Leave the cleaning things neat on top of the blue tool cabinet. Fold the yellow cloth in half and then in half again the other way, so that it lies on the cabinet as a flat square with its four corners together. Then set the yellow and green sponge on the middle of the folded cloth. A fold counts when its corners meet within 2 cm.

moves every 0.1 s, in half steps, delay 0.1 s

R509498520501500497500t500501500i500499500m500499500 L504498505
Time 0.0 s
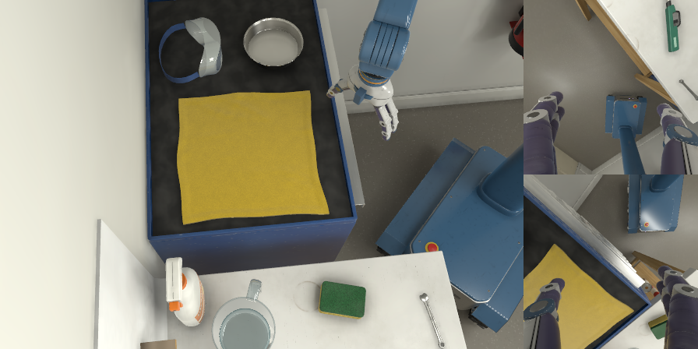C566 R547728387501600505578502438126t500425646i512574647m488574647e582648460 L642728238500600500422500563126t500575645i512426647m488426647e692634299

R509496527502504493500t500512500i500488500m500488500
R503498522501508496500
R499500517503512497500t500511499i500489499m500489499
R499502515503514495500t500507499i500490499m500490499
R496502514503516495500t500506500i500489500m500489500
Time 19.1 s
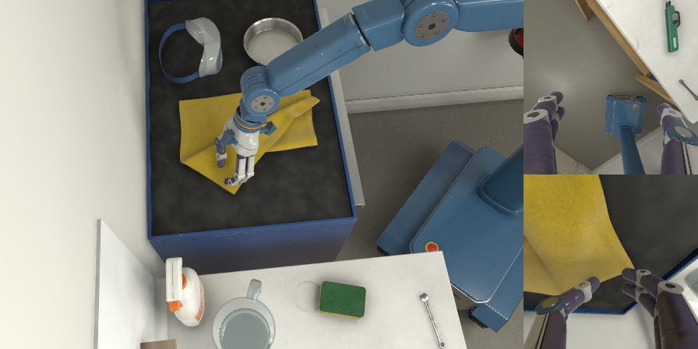C566 R477755367469590470553491416031t500476646i512523646m488523647e569667409 L641727237500600500422500563126t500575645i512426647m488426647e692634299

R513506513
R513506513
R515504512
R515506512
R513506513
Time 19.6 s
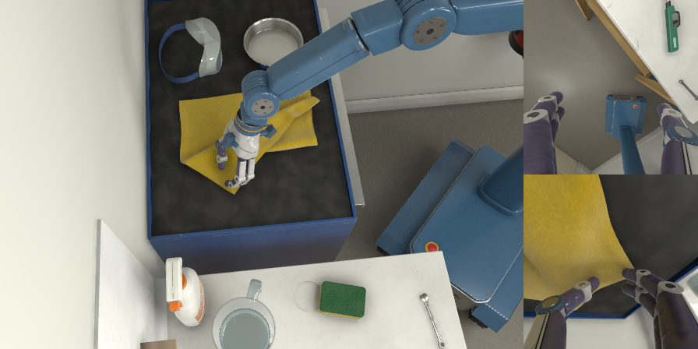C566 R477758367469590470553491416031t500476646i512523646m488523647e568669408 L641727237500600500422500563126t500575645i512426647m488426647e692634299

R515506512
R514506510
R515508512i500499501
R515496512
hold
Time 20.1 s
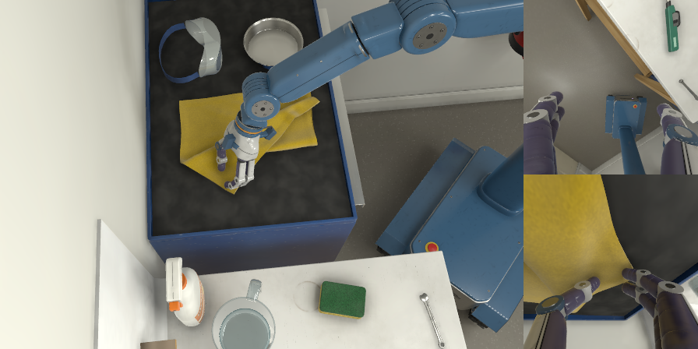C566 R477759367468590470553491416030t500476645i512523646m488523647e568671408 L642727237500600500422500563126t500575645i512426647m488426647e692634299

hold
L504498505
hold
Ri500501500
Rt500503500i500496500m500497500
R513498515t500505500i500494500m500495500
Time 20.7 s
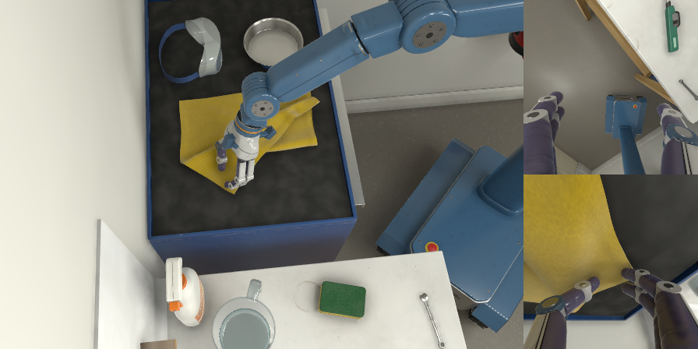C566 R477759367469590470553491416030t500476646i512522647m488523647e568671408 L641727237500600500423500563126t500575645i512426647m488426647e692634299

R514498516
R514500516t500505500i500494500m500495500
R512502517t500505500i500494500m500495500
R512502517t500505500i500494500m500495500
R512502517t500505500i500494500m500495500
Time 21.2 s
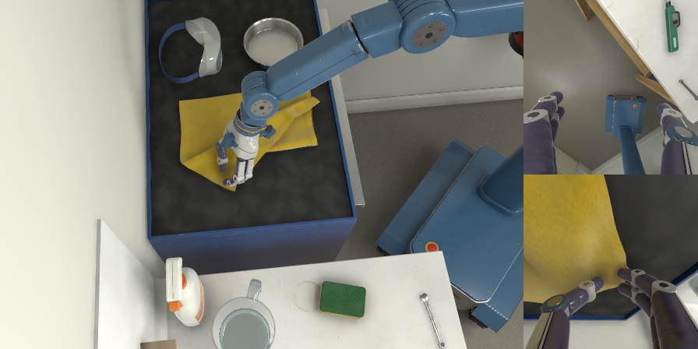C566 R476759367469590470553491416018t500482646i512516647m488517647e568671408 L641727237500600500422500563126t500575645i512426647m488426647e692634299

R512502517t500505500i500494500m500495500
R513502519t500505500i500494500m500495500
R511502520t500505500m500495500
Rt500505500i500500499m500495500
R512502517t500505500i500501500m500495500
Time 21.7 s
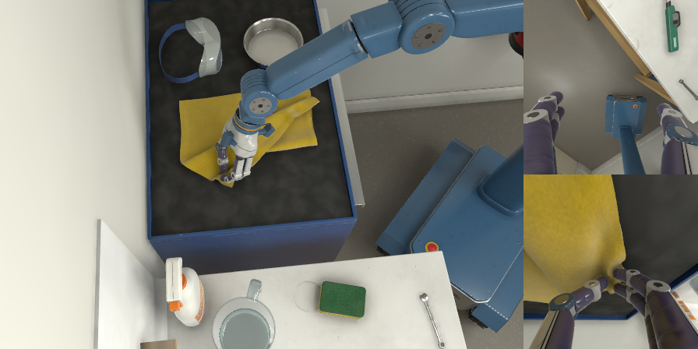C566 R476759368469590470553491416004t500489646i512510647m488510647e568672408 L642727237500600500422500563126t500575645i512426647m488426647e692634299

R513502519t500506500m500495500
R513500519t500507499m500494499
R513500519t500507499i500501500m500493499
Rt500506498i500498500m500495498
R512500517t500516492i500489496m500486494
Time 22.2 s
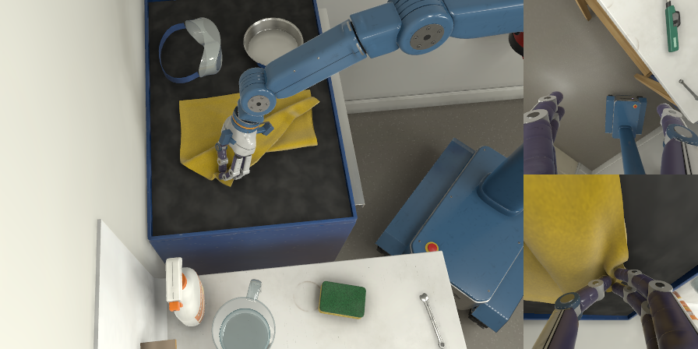C566 R475759369469590470553490416001t500493647i512513647m488508648e568673409 L642727237500600500422500563126t500575645i512426647m488426647e692634299

R512500517t500526484i500480492m500478488
Rt500530480i500476490m500474486
hold
Ri500478490
hold
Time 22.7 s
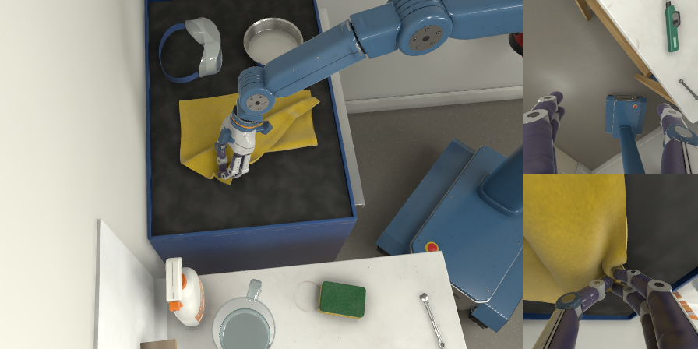C566 R475759370469590470553490416000t500495646i512510646m488506647e568674409 L641727237500600500422500563126t500575645i512426647m488426647e692634299

Rm500482489
Rm500490493
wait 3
R512484517501502502500
R510474524
R504462530500504506500
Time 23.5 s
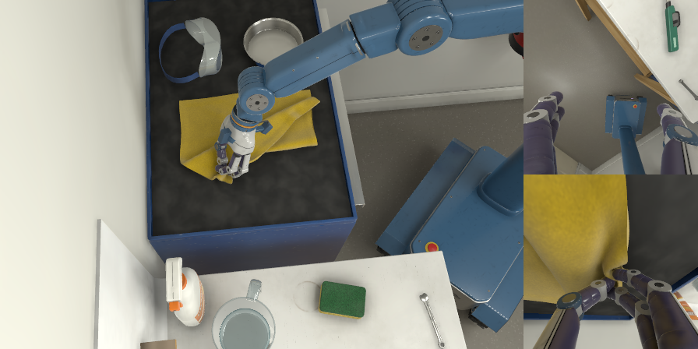C566 R475759370469590470553491416000t500497645i512510645m488494642e568673409 L641727237500600500422500563126t500575645i512426647m488426647e692634299

R499452536501504508500
R494442546500508513500
R488440553501510516500
R482446561500510519500
R479456568498510520500i500480491
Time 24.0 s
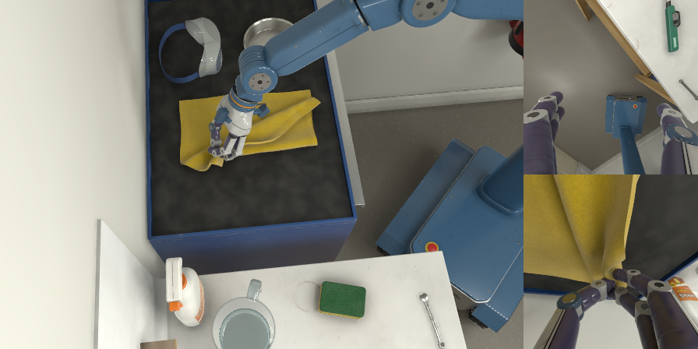C566 R470748378460587471550495414000t500497645i512510645m488494642e568662417 L641727237500600500422500563126t500575645i512426647m488426647e692634299

R475470572498510520500
R474482574498510520500
R474498572498510520500
R475510570498510520500
R479524562498510520500
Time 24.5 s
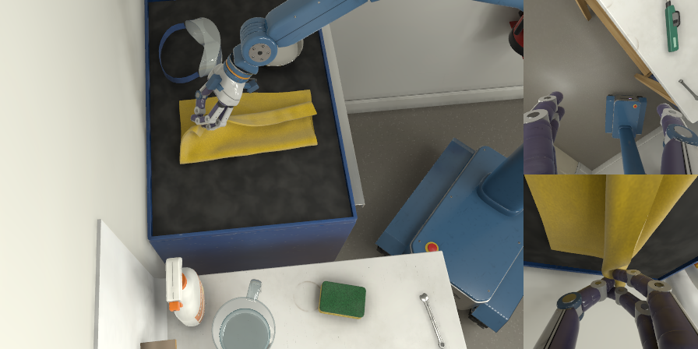C566 R461742394443577472544500410000t500497645i512510645m488494642e569661429 L641727237500600500422500563126t500575645i512426647m488426647e692634299

R482530554498508518500
R491530541498506513500
R498526530499506509500
R503520522500504506500
R508514516
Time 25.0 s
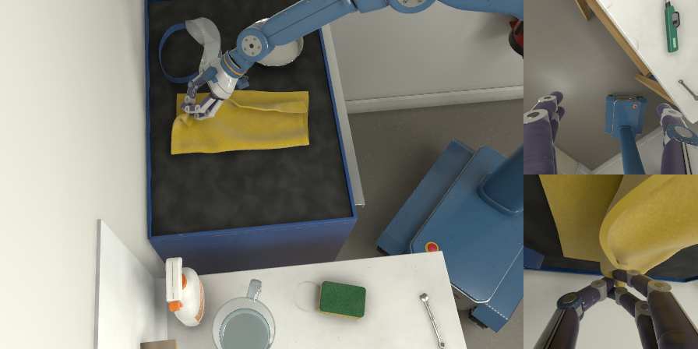C566 R454751405432569474538503408000t500497645i512510645m488494642e567671429 L641727237500600500422500563126t500575645i512426647m488426647e692634299

R511506513
hold
hold
hold
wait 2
R513492508
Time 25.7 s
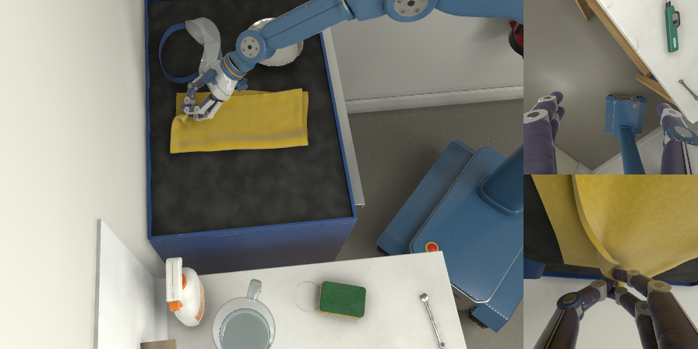C566 R453754406431568475538504408000t500497645i512510645m488494642e567674428 L641727237500600500422500563126t500575645i512426647m488426647e692634299

hold
hold
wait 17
Rt500521486i500483493m500494496
Rt500504495i500495498m500508501
Rt500486500i500508501m500523504
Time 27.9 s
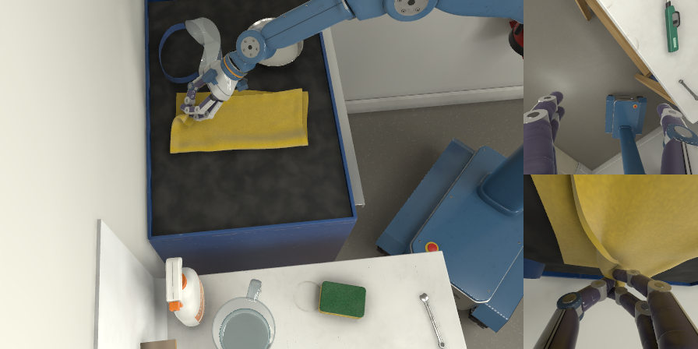C566 R453754406431568475538504408000t500497645i512510645m488494642e567674428 L641727237500600500422500563126t500575645i512426647m488426647e692634299

Rt500482501i500512502
Rt500478501i500513502
Rt500486501i500508501m500516503
Rt500495500i500503500
hold
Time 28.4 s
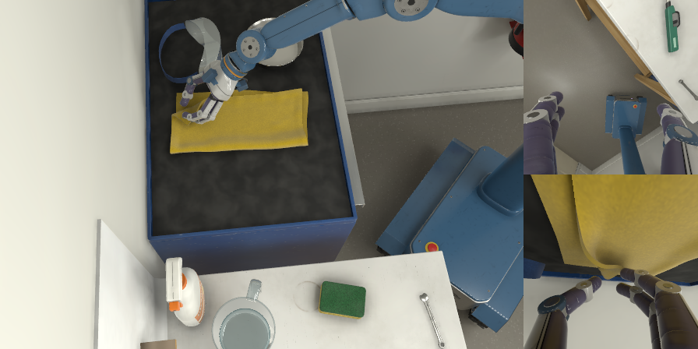C566 R453754406431568475538504408026t500477645i512522647m488516646e567674428 L641727237500600500422500563126t500575645i512426647m488426647e692634299

R516480509503500501500i500499500
R522462509506496500500t500501500
R534446512509492497500
R547442509513490494500
R556446509518486490500
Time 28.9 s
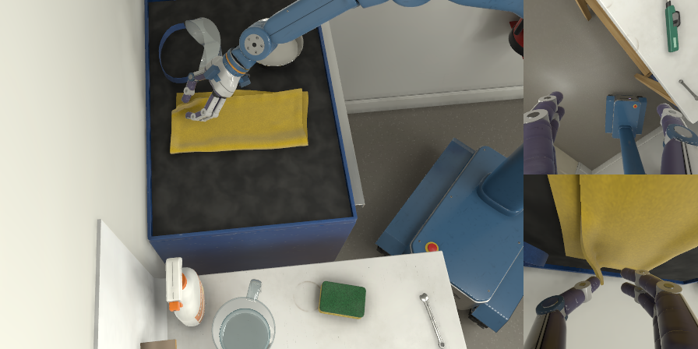C566 R456749405433570474541507409029t500477645i512522646m488522646e568667433 L641727237500600500423500563126t500575645i512426647m488426647e692634299

R561462511523484486500
R565478510525482485500
R568488509527480485500
R573492511527480485500
R574492513523478486500
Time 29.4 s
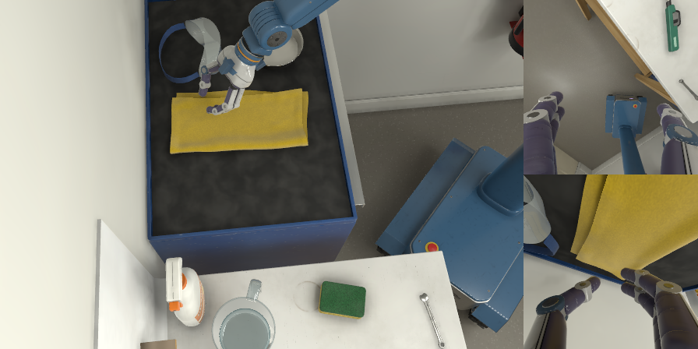C566 R468742405445581479557518420028t500477645i512522646m488522646e572658445 L641727237500600500422500563126t500575645i512426647m488426647e692634299

R574492513522476484500
R575492515524476484500
R573492516525474485500
R571494516522474484500
R570494519520474483500
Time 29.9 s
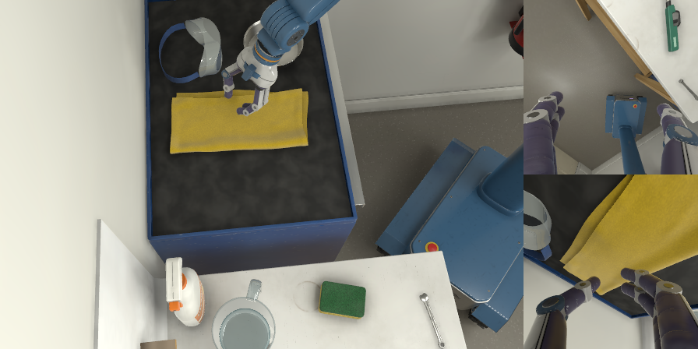C566 R484742404460590485574523437028t500477645i512522646m488522646e576657453 L641727237500600500422500563126t500575645i512426647m488426647e692634299

R570494519520474483500
R568494519520474483500
R568494519518472484500
R570494519517472482500
R568496521515474482500
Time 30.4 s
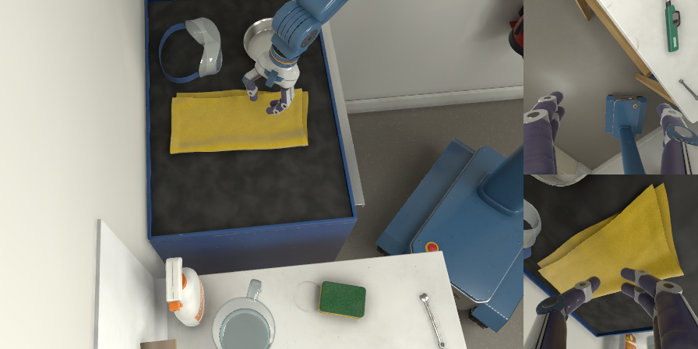C566 R498742404476597491590519461028t500477645i512522646m488522646e577657457 L641727237500600500422500563126t500575645i512426647m488426647e692634299

R566498520513474481500
R559508520513476481500
R555516520512480485500
R550526517507486489500
R544532517503490491500
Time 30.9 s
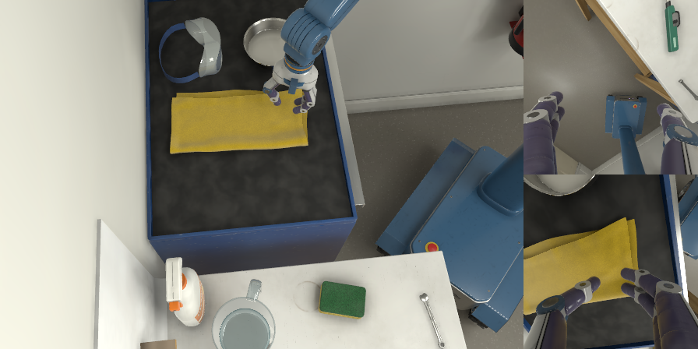C566 R512745404492600499598508484028t500477645i512522646m488522646e577657457 L641727237500600500422500563126t500575645i512426647m488426647e692634299

R534528520502494493500
R527518518
hold
R516494518
R515492518
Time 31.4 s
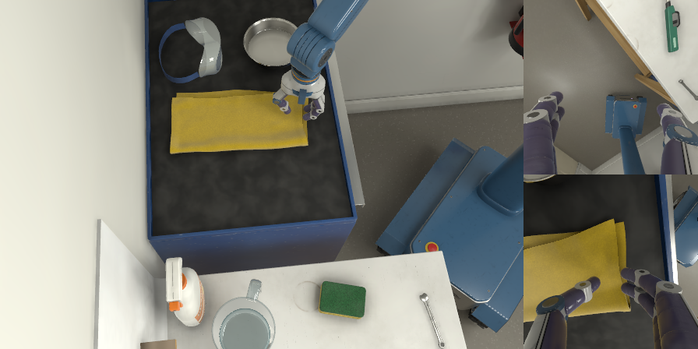C566 R517753404496600501599504489028t500477645i512522646m488522646e577658456 L641727237500600500422500563126t500575645i512426647m488426647e692634299

hold
hold
hold
R514494523501498502500
R516496528501498504500
R516496530502498506500
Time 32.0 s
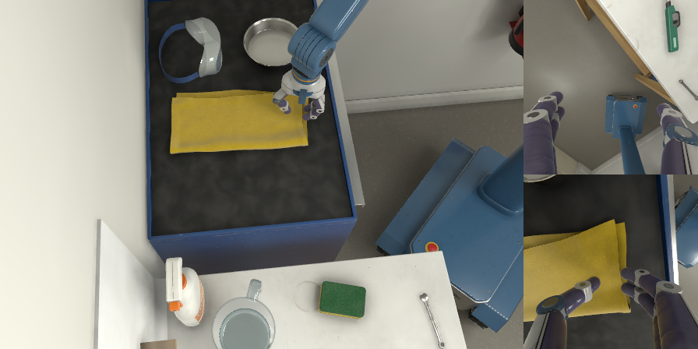C566 R517753405495600501599505490028t500477645i512522646m488522646e577659457 L641727237500600500422500563126t500575645i512426647m488426647e692634299

R515500527501498504500
R516502522
R515502520
R515502518
R515502518
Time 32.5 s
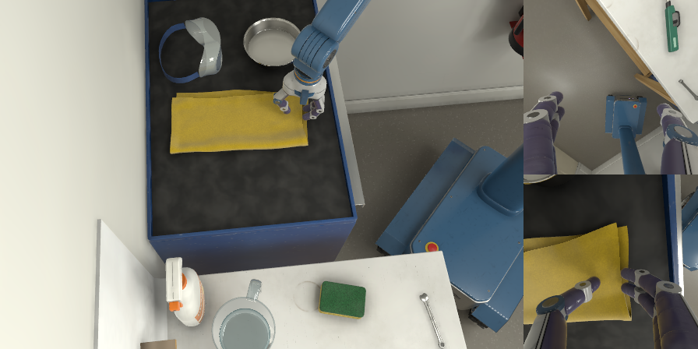C566 R517756406492600501599508491028t500477645i512522646m488522646e577662460 L641727237500600500422500563126t500575645i512426647m488426647e692634299

R515502520
R515502520
R515502518500500500500
R515502518
R516502518
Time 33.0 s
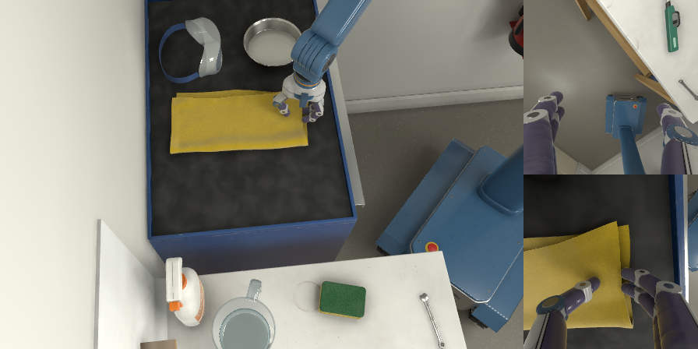C566 R517759406492600501599508491028t500477645i512522646m488522646e577661458 L641727237500600500422500563126t500575645i512426647m488426647e692634299

R515502518
R515492518
hold
Ri500501501
hold
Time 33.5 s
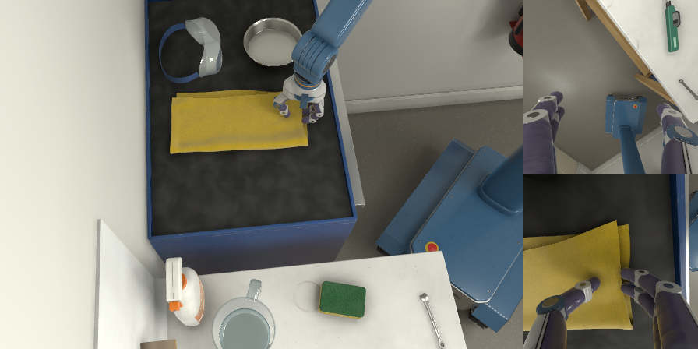C566 R517759406492600501599508491028t500477645i512521646m488522646e576661457 L641727237500600500423500563126t500575645i512426647m488426647e692634299

Rm500501501
R515492518i500501500
Rt500501500i500499500m500500501
Rt500504500i500495500m500495500
R513494519498502501500
R511496520t500505500i500495500m500495500
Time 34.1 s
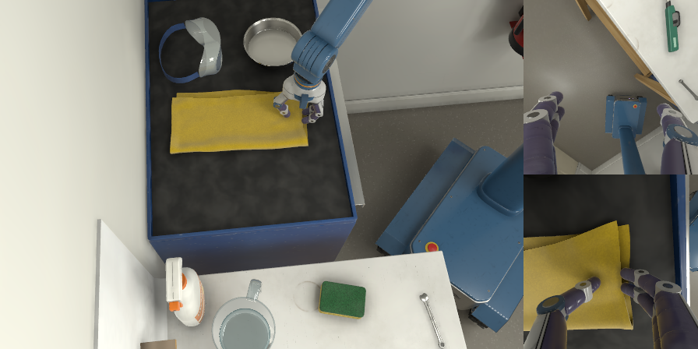C566 R517759406492600501599508491026t500478645i512520647m488521647e576661457 L641727237500600500422500563126t500575645i512426647m488426647e692634299

R509494520t500505500i500495500m500495500
R508494518t500505500i500495500m500495500
R508496518t500505500m500495500
R508496518t500505500i500495500m500495500
Rt500505500i500496500m500496500
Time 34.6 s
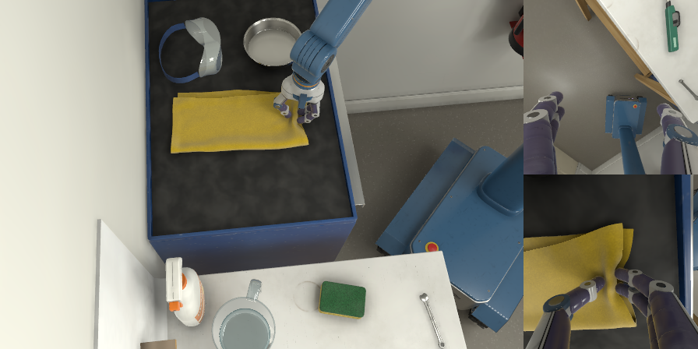C566 R516760406491600500599509491012t500484646i512513646m488513646e576661457 L641727237500600500422500563126t500575645i512426647m488426647e692634299

R510496518t500505500i500496500m500496500
R508496518t500501499i500495500m500495500
R506496519t500501499i500495500m500495500
Ri500494499m500494499
R508496518i500493499m500494499
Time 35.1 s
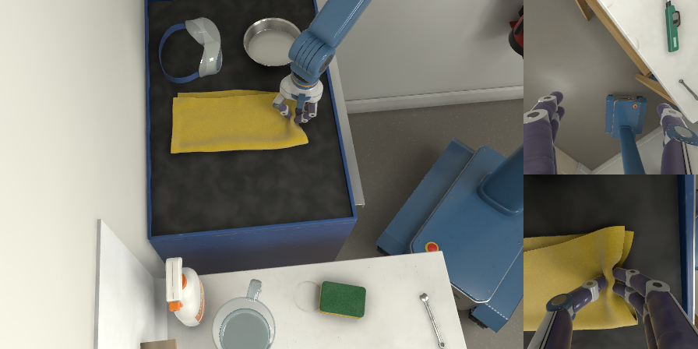C566 R515759406491600500599509491008t500485646i512510647m488509647e576660456 L642727237500600500422500563126t500575645i512426647m488426647e692634299

R506496519t500501499i500498499m500494499
R506498519m500494499 L502498506
R506496517m500494499
Rt500509497i500493497m500494497
Rt500519492i500485494m500487493
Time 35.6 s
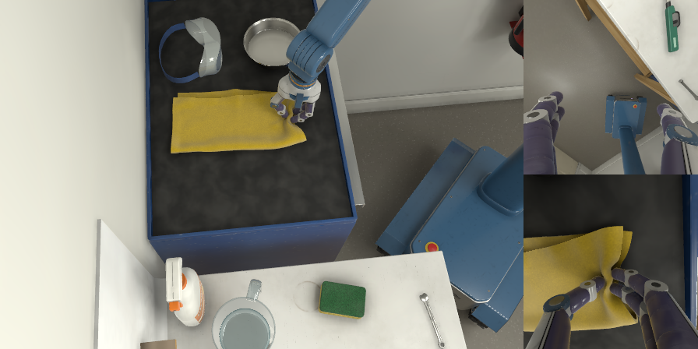C566 R514759406491600500599509491007t500483646i512509647m488505647e575659454 L641727237500600500422500563126t500575645i512426647m488426647e692634299

Rt500528485i500478489m500480488
Rt500528484i500477488m500480488
Rt500526486
R512488517
R512480517501502497500i500479489
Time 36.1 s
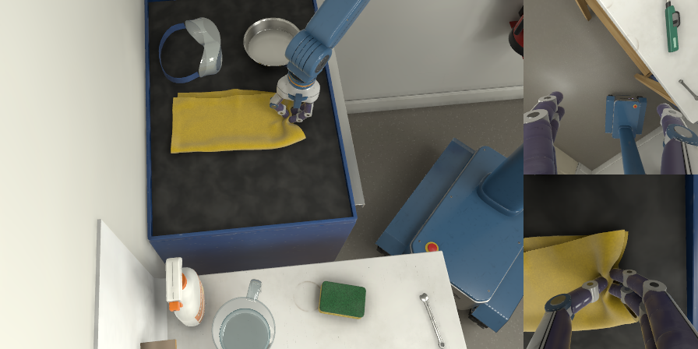C566 R513760406491600500599509491001t500487644i512506646m488503646e575659454 L641727237500600500422500563126t500575645i512426647m488426647e692634299

R515470518503502495500
R518458517504500494500
R522446516504500494500
R529436518506502492500
R536430520505502490500
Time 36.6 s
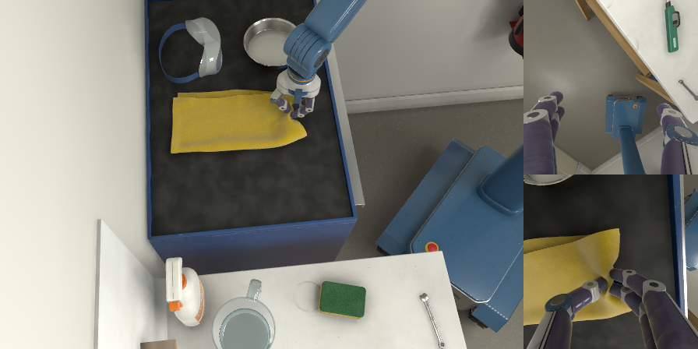C566 R514753406494600503599506491000t500487644i512506646m488503646e576658455 L641727237500600500422500563126t500575645i512426647m488426647e692634299

R541432520504502488500
R541434522506502487500
R541436520507500489500
R538442519505500490500
R534454520503502491500
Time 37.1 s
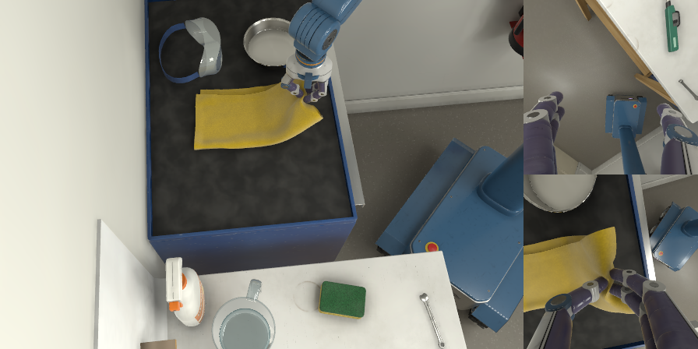C566 R521736406502600507600498490000t500487644i512506646m488503646e579655460 L641727237500600500422500563126t500575645i512426647m488426647e692634299

R530462521504502492500
R526472521
R522478520503500495500
hold
hold
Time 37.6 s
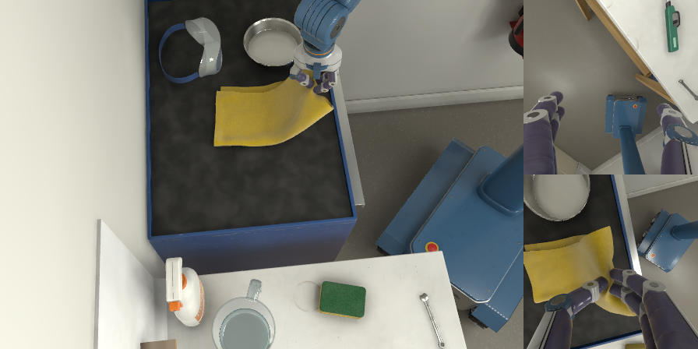C566 R525728406507599509599494490000t500488644i512506646m488504646e580653461 L641727237500600500422500563126t500575645i512426647m488426647e692634299

hold
hold
hold
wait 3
R500502519498502501500
R484508520
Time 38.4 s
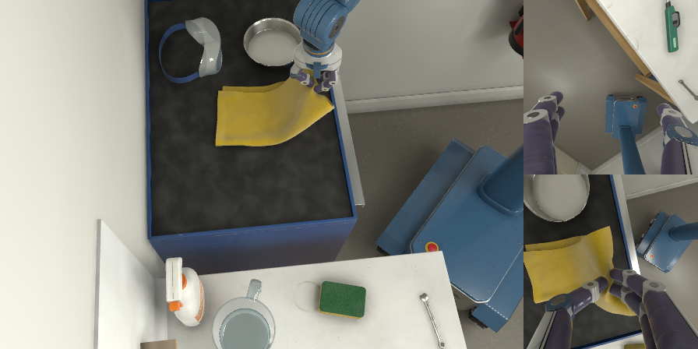C566 R525727406508599510599493490000t500488644i512506646m488504646e580653460 L641727237500600500422500563126t500575645i512426647m488426647e692634299

R471512520497502503500
R461516517496502506500
R455520517496502506500
R451524517496502506500
R450528515496504506500
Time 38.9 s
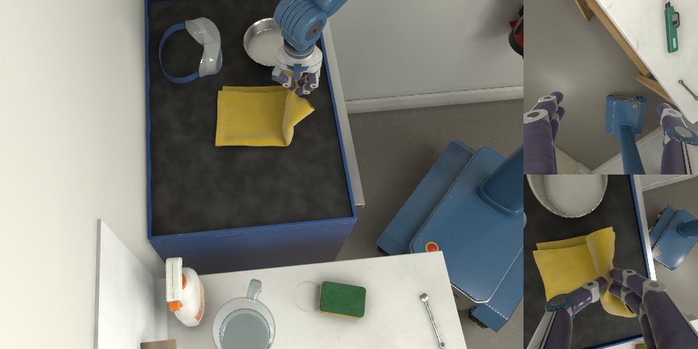C566 R514732407505600507599496489000t500488644i512506646m488504646e578649452 L641727237500600499422500563126t500575645i512426647m488426647e692634299

R450530515496504506500
R452532514494502506500
R456532513494502508500
R460534513496504508500
R465532514496504506500
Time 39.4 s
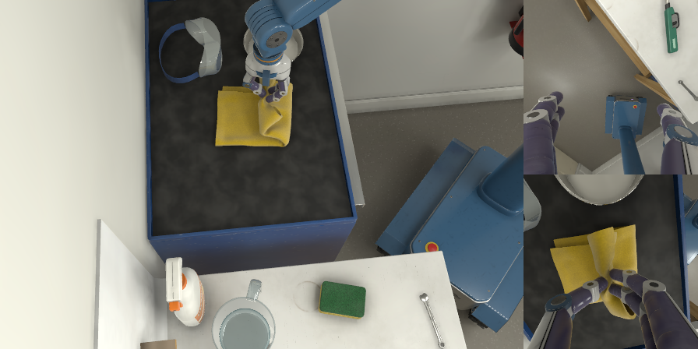C566 R498742408500600502599500487000t500488644i512506646m488504646e572652436 L641727237500600499422500563126t500575645i512426647m488426647e692634299

R474526511496502506500
R484518510
R491512511499502503500
R499508509499502503500
R507502508
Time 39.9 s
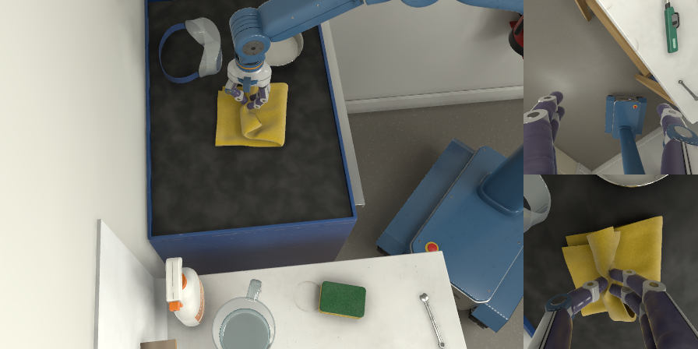C566 R488750409498600499599502486000t500488644i512506646m488504646e568664425 L641727237500600499422500563126t500575645i512426647m488426647e692634299

hold
R516492511501502502500
hold
hold
hold
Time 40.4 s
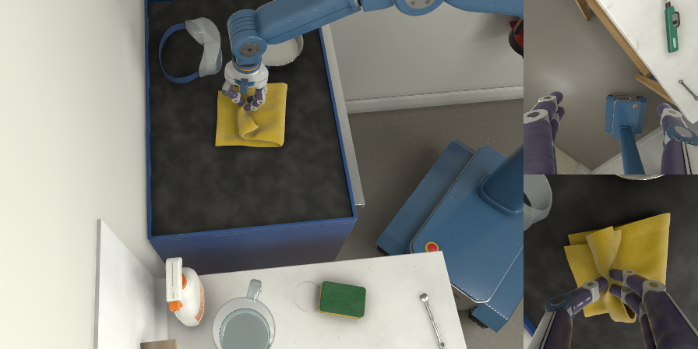C566 R487751409497600499599503486000t500488644i512506646m488504646e568665424 L641727237500600500422500563126t500575645i512426647m488426647e692634299

Rt500521489i500483491m500485491
Rt500509496i500496496m500498497
Rt500496501i500509500m500511500
Rt500493502i500511500m500513501
Rt500491502i500511500m500513501
Ri500507500
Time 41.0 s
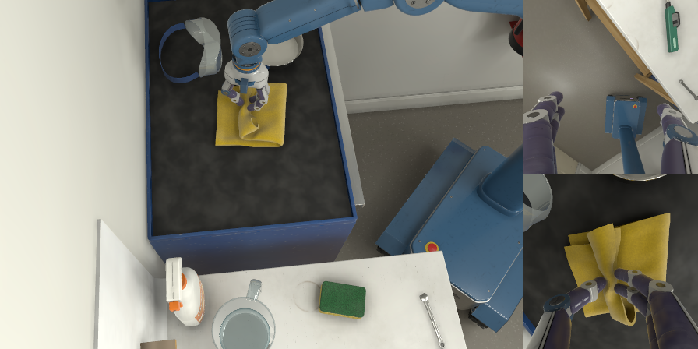C566 R487751409497600499599503486014t500484645i512514646m488514646e568665424 L641727237500600500423500563126t500575645i512426647m488426647e692634299

Rt500498500i500503500m500503500
Ri500500501
Rt500501500i500499500m500499500
Rm500499500
hold
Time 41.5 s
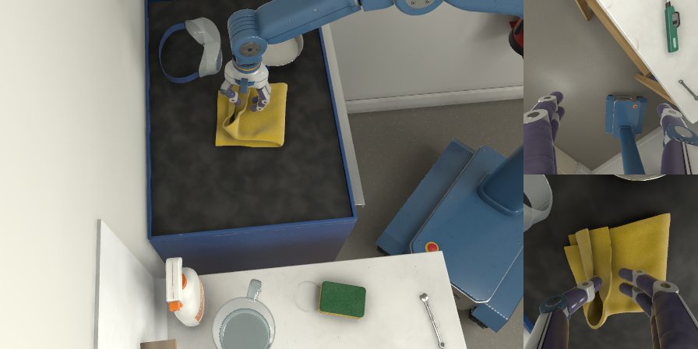C566 R487751409497600499599503486022t500480646i512519647m488519647e568665424 L641727237500600500422500563126t500575645i512426647m488426647e692634299

hold
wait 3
R517492507
hold
hold
hold
